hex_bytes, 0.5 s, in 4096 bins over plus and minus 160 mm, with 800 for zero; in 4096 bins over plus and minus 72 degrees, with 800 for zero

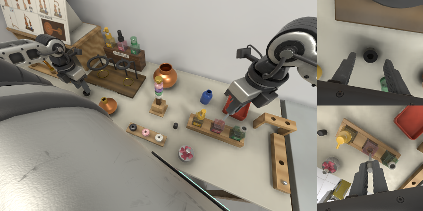R 224 332 203, 0 100 0, 92 0 39, 10. L -349 458 393, 0 100 0, 89 0 -47, 51. Base. Head 37 57. Camera 502, 0 84 54, 100 0 0

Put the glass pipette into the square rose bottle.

8037FAA11800800800EDF800800800800800800896800800800800800
